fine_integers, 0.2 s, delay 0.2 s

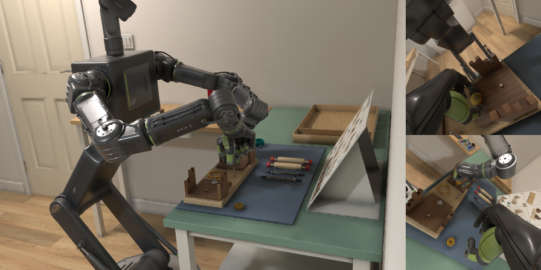R 531 -202 158, -1 0 -100, -1 100 0, 13, tips 17 27 107, 17 66 108, 6 43 74, -10 40 66, -22 39 59. L 419 40 57, 0 0 -100, 100 0 0, 18, tips 14 -24 124, 18 -69 126, 7 -44 70, -10 -42 62, -21 -41 56. Base. Camera 927 -1214 608, -41 85 -31, 91 41 -9
53104,-20192,15817,146,-31354,35,1289,1719,2703,10669,1731,6647,10762,621,4335,7404,-988,4014,6581,-2166,3935,5919,41855,3978,5672,-22142,-22247,32,1753,1401,-2431,12427,1751,-6933,12571,677,-4435,6975,-984,-4210,6184,-2138,-4088,5607,0,0,0

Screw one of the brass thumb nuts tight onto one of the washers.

53124,-20209,15800,145,-31352,40,1293,1713,2706,10629,1724,6638,10762,619,4348,7423,-985,4037,6553,-2146,3937,5923,41860,3987,5677,-22141,-22249,33,0,1353,-4081,12039,1718,-5186,12232,673,-4439,6948,-989,-4210,6201,-2168,-4089,5571,5,3,2
